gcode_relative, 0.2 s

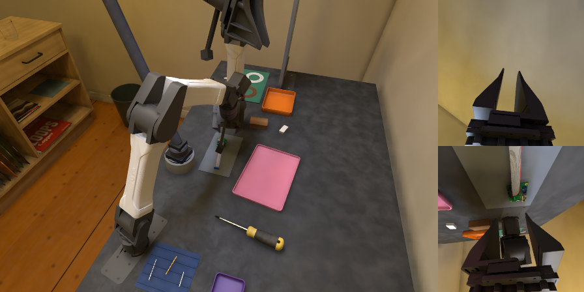R 93 173 53, -23 52 -82, -92 -40 0, 55. L 226 42 458, 95 -23 -20, 20 97 -16, 27. Camera 411 -483 705, -34 62 -71, 88 48 0

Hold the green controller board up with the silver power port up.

T1 G91 G1 X-0.2 Y-0.3 Z0.0 A-0.1 B0.0 C0.2 S54.7
T2 G91 G1 X0.1 Y-1.3 Z0.2
